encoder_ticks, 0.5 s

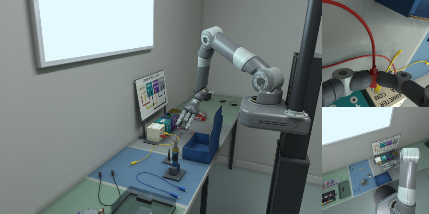R joints 28 57 -17 106 -94 -70 7, 504 -183 873, 26 58 -77, -17 81 55, 5, tips 0 -17 156, 30 94 176, 0 11 160, -30 94 176. Torso joints 870. Base. Camera 135 1336 1506, 31 -90 -30, -94 -33 2
2366,2696,1849,3250,983,1257,2128,5,0,-17,156,30,94,176,0,11,160,-30,94,176,870,0,0,2048

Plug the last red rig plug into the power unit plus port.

2407,2775,1901,3149,1032,1229,2299,0,0,2,143,30,94,176,0,-23,133,-30,94,176,870,0,0,2048
